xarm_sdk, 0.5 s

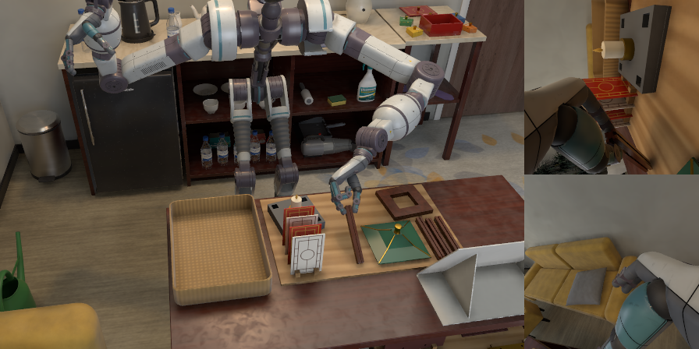R 394 -653 1257, 75 33 -58, 18 -94 -29, 119, tips 21 -14 152, 30 130 154, 6 130 155. L 861 131 902, 82 0 -57, -1 100 0, 5, tips 21 -41 153, 24 -77 155, 9 -54 84. Base. Camera 2075 -376 2015, -78 14 -61, 17 99 1
right.set_servo_cartesian([394.0, -653.3, 1256.7, -153.2, -49.8, -10.0])
right.set_gripper_position(850)
right.move_thumb(21.3, -13.6, 151.9)
right.move_index(29.9, 129.6, 153.6)
right.move_middle(5.7, 130.3, 154.5)
left.set_servo_cartesian([861.4, 131.0, 901.6, -179.9, 55.3, -179.6])
left.set_gripper_position(33)
left.move_thumb(21.4, -40.7, 153.3)
left.move_index(23.9, -77.3, 154.9)
left.move_middle(8.9, -54.1, 84.3)
base.move(0.0, 0.0, 0.0)

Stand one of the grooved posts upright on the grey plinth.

right.set_servo_cartesian([394.0, -653.2, 1256.9, -153.2, -49.8, -10.0])
right.move_thumb(21.2, -13.5, 151.9)
left.set_servo_cartesian([861.1, 131.7, 984.2, -179.6, 61.3, -179.3])
left.set_gripper_position(0)
left.move_thumb(22.3, -44.6, 152.5)
left.move_index(24.4, -73.4, 153.9)
left.move_middle(8.9, -55.1, 83.4)
